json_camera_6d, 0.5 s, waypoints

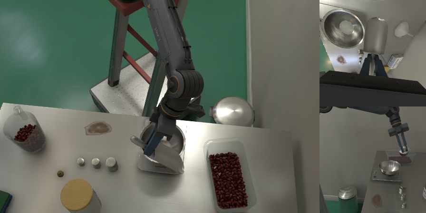R -35 133 1050, -38 70 60, -6 63 -77, 16. Camera 1205, -1 -50 -86
{"arm": {"position": [-0.035, 0.133, 1.050], "rotation": [0.924, 0.327, 0.198, -0.058, 0.631, -0.773], "gripper": 0.016}}

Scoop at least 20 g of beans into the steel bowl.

{"arm": {"position": [0.055, 0.160, 0.997], "rotation": [0.821, 0.068, 0.567, 0.453, 0.528, -0.718], "gripper": 0.000}}
